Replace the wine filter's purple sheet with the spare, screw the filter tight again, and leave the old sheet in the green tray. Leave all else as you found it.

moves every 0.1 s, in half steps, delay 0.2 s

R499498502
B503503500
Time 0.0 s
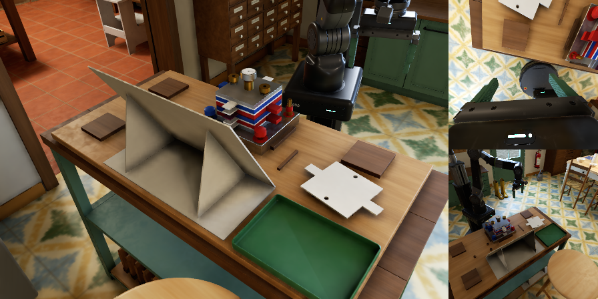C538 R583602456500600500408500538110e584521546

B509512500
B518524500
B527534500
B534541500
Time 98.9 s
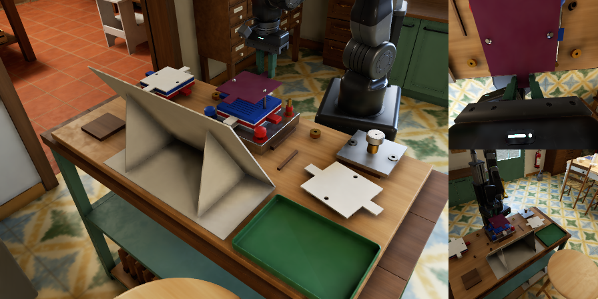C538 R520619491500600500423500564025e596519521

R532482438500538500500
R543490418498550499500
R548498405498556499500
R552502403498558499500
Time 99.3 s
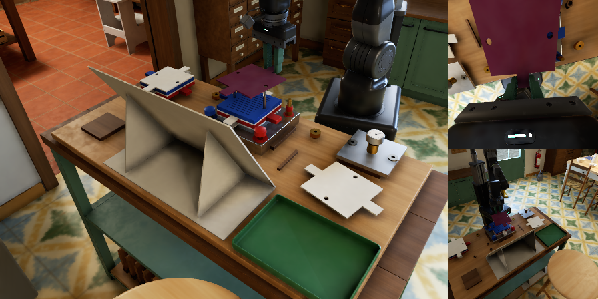C538 R525613481500600501438499579025e599519522

R552506403498558499500
R549508404498558499500
R547510403498556499500
R548510401498556499500
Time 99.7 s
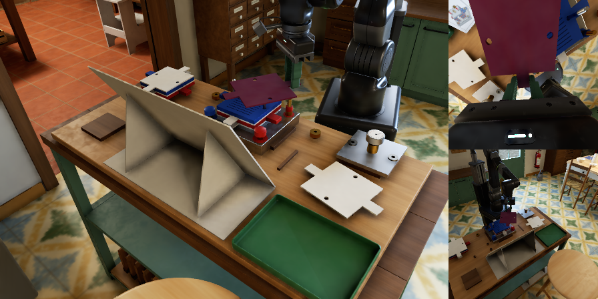C538 R535614460500600500476499597025e598519519

R548512401497554501500
R544514399497552501500
R542514400498548499500
R538516399500546500500
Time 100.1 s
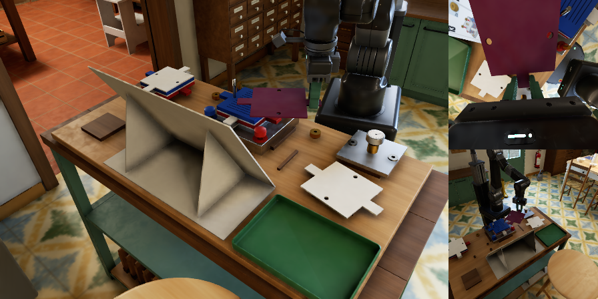C538 R544616442500600500512500599025e595520509

R534516397500544500500
R530518397498540499500
R525518398498532499500
R522520396498526499500
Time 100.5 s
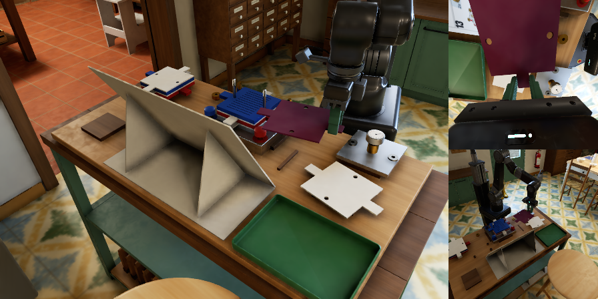C538 R553619417500600501548499588025e593524494

R515520395498520499500
R507522396497512501500
R500522395
R493524396
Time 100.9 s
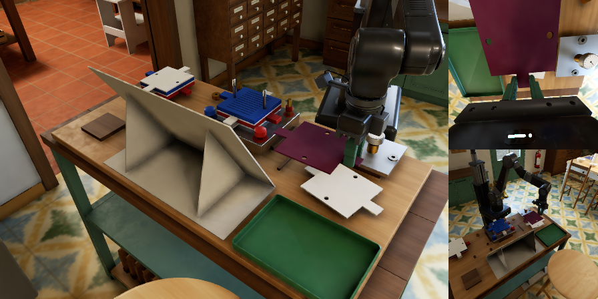C538 R557624395500600501563499578025e591531476

R483526399
R476530400
R468534405
R463536411
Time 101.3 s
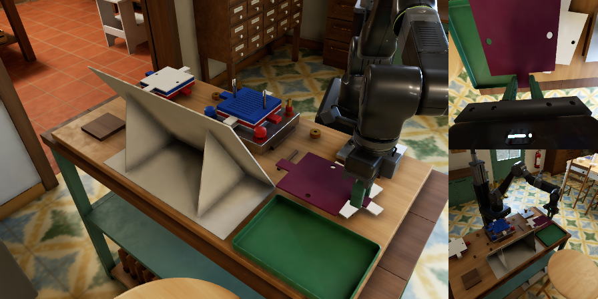C538 R554629372500600500564500577025e589544457

R462542428
R468544449
R481538474
R492526492
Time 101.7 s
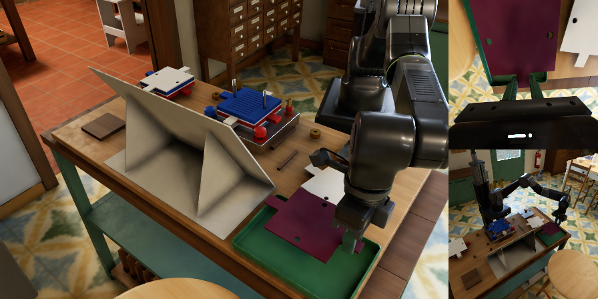C538 R547638355500600501563500577025e584563440

R500512500
hold
R501498503
hold
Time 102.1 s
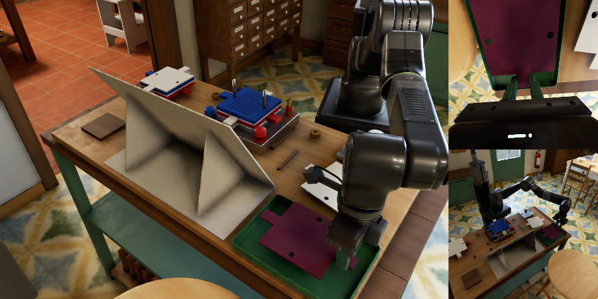C538 R545643352500600500564500577025e582569436

R499500502
R501508503
R501518503500502500500
R501528503
R499534502
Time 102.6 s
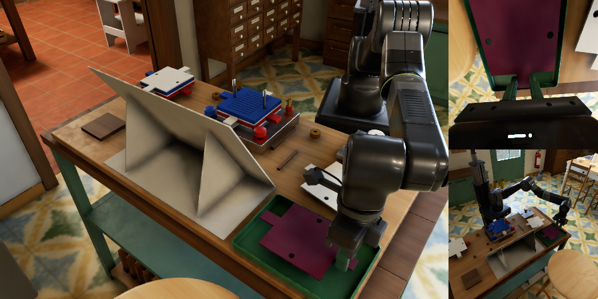C538 R545644352500600500564500577025e582570436

R499528502
R501520503500500500521
R501510503
hold
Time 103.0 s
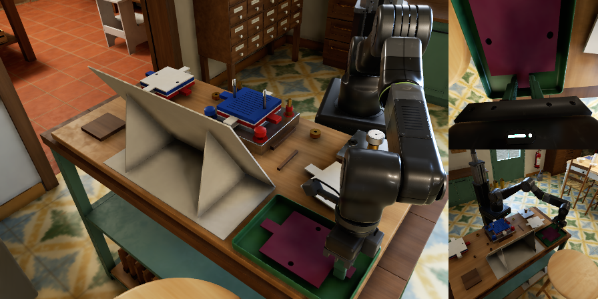C538 R545651352500600500564500577025e582571435

hold
hold
hold
hold
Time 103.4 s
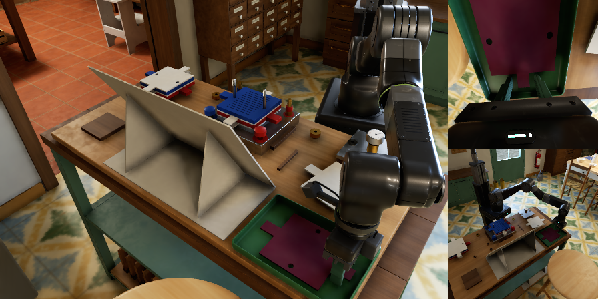C538 R545652353500600500564500577046e582572435

hold
hold
hold
R499498502
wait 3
R501488503
R500474504500498500500
R499454506500494500500
R499444513500486500500
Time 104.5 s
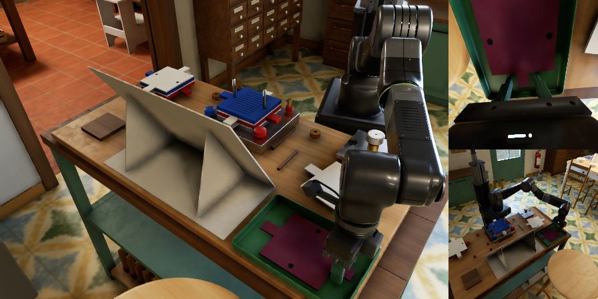C538 R545650353500600500564500577046e581571435

R498446534500456500500
R498456558500424500500
R498468574500404500500
R498478578500396500500
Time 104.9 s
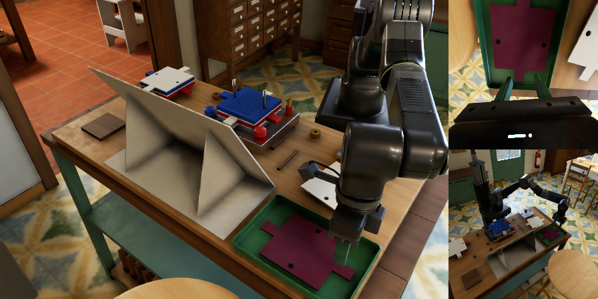C538 R545640358500600500545500590046e582565439

R498484580501394498500
R497488582503392499500
R497490582502392501500
R499492582500392500500
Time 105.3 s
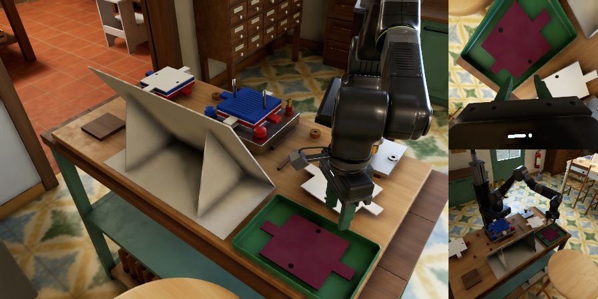C538 R544636374500600500470500595046e583550452

R499494582500394500500
R498496584500394500500
R498498584502392501500
R497500586502392501500
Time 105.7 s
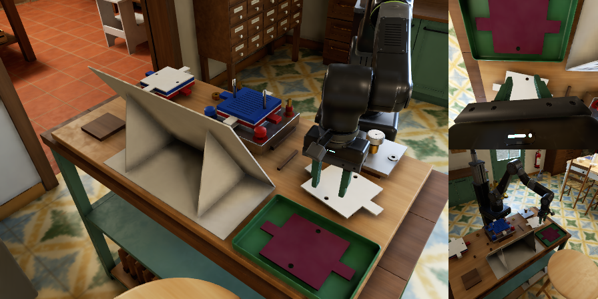C538 R544635389500600499416500554046e584539465

R498504589500392500500
R498508589500398500500
R498522578500418500500
R499534563502442501500
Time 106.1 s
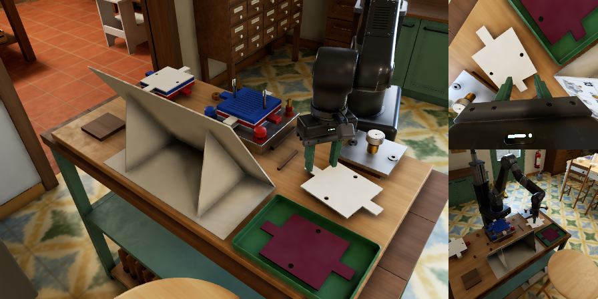C538 R544635410500600499405500468046e586532477

R501534538502470501500
R500526515
R501514503
R502504501500500500500
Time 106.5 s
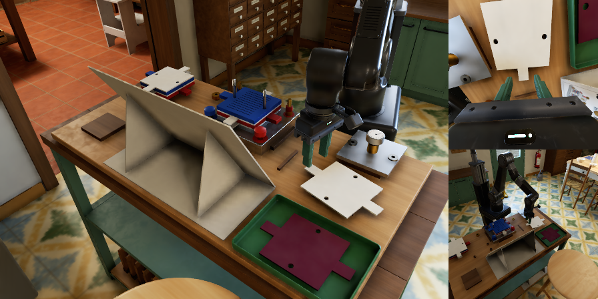C538 R543642421500600500422500437046e586529483

hold
hold
R499504502
R499512502
R502524501
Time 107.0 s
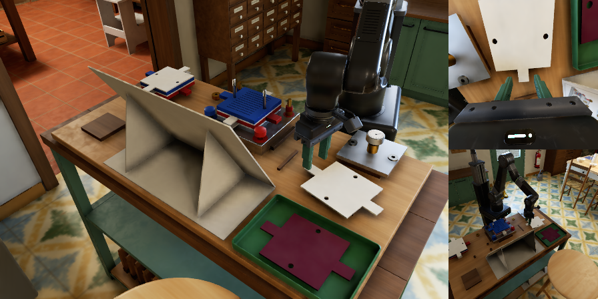C538 R543643421500600500422500437046e585529482

R502532501
R502528501
R499518502
R501508503
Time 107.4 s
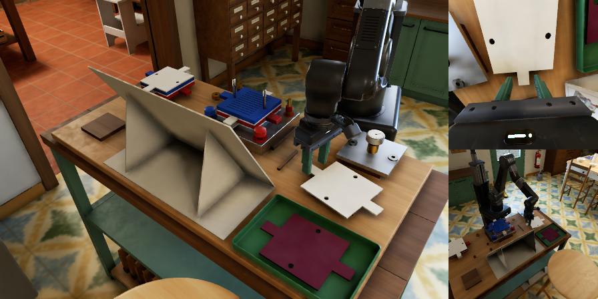C538 R544648421500600500422500437046e584531479

hold
hold
R500498500500500500460
R500498500500500500460
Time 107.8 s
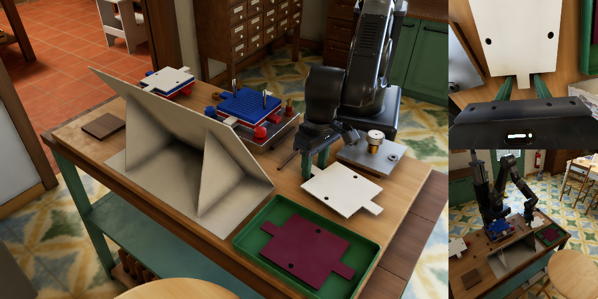C538 R543651421500600500422500437046e584532478

R501500503500500500460
hold
R501498503
R502498501500500500475
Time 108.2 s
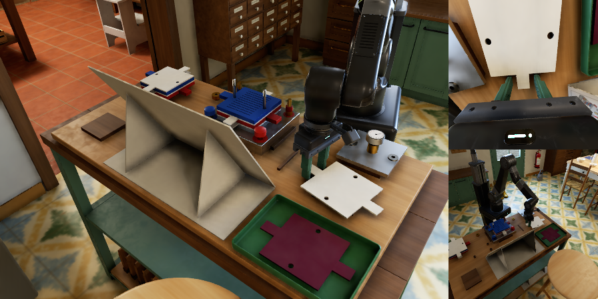C538 R543651421500600500422500437035e584532478

hold
hold
R499498502
hold
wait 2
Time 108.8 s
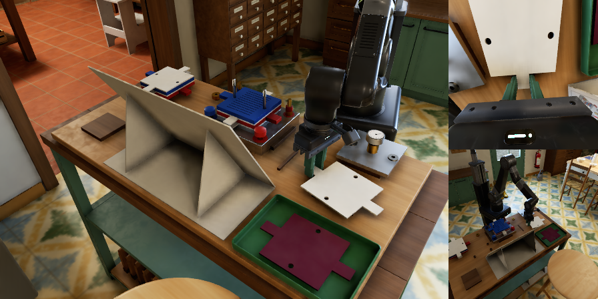C538 R543651420500600500422500437025e584532478

hold
R501486503
R501472503
R499450508500504500500
R495432517500510500500
R485424544500526500500
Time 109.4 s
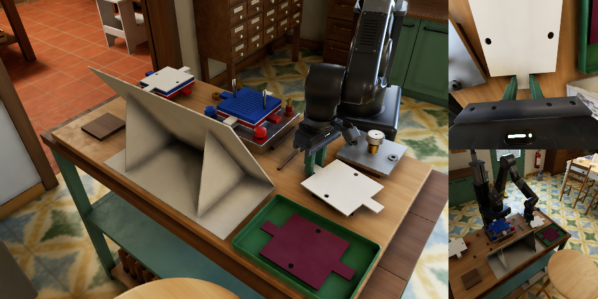C538 R543648421500600500422500437025e584531479

R477426571500542500500
R472436588500552500500
R469444596500556500500
R465452598502558501500
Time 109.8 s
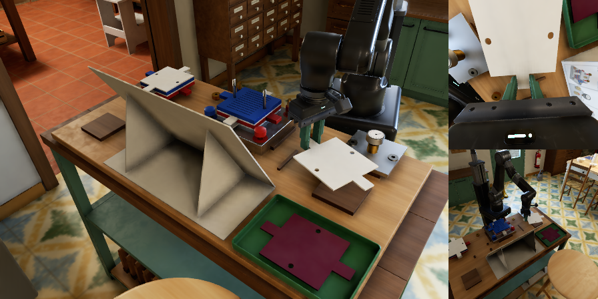C538 R540633429500600500412500452025e587525492

R466456601502560501500
R466460601502560501500
R466464603500560500500
R466466603500558500500
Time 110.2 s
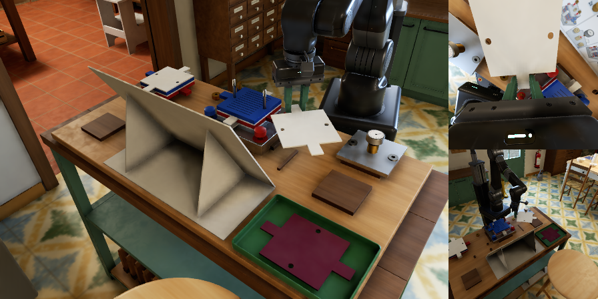C538 R533623450500600499400500493025e591521508

R466468603503558499500
R465472605503556499500
R465480600502552501500
R469496585502540501500
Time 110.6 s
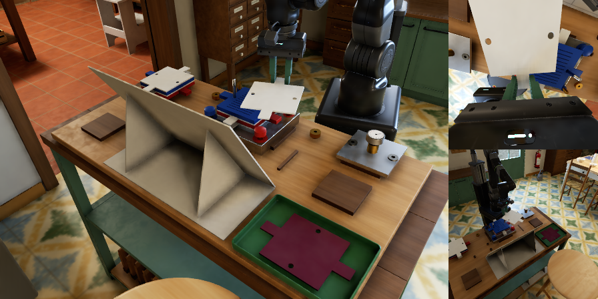C538 R526615472500600499407500536025e596519519

R479512563502526501500
R487524534502514501500
R496524514
R499516502
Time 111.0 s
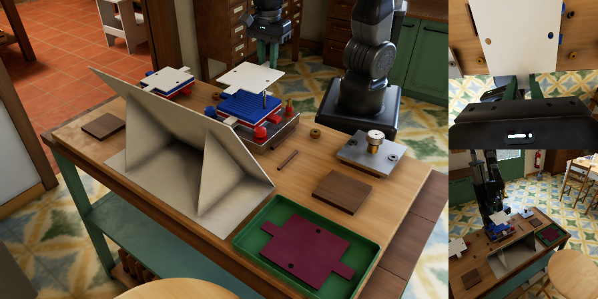C538 R520614490500600499422501562025e598519523

hold
hold
hold
hold
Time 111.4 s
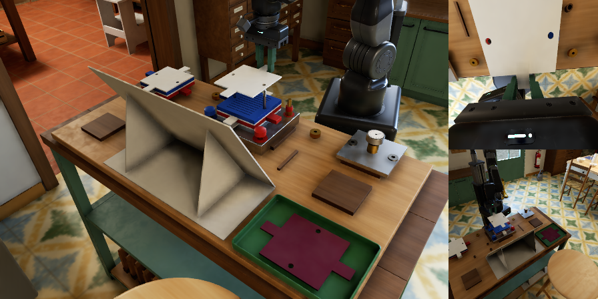C538 R519617491500600500423500564025e597519522

hold
R502500496
hold
hold
R502500501
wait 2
R503506499
R503512499
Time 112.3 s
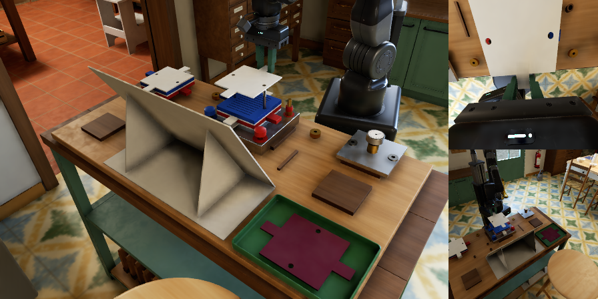C538 R520618491500600500423500564025e597519522

R502514501
R500512500
R500508500
hold
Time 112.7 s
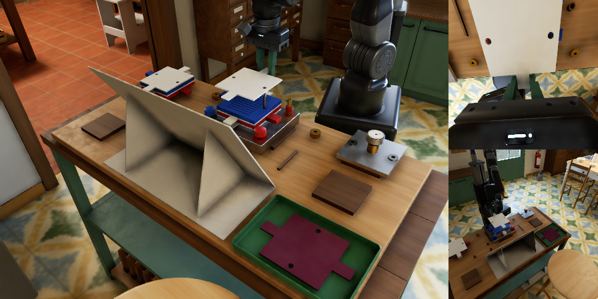C538 R520620491500600500423500564025e596519521

hold
hold
R503508499
R503518499
R503534499
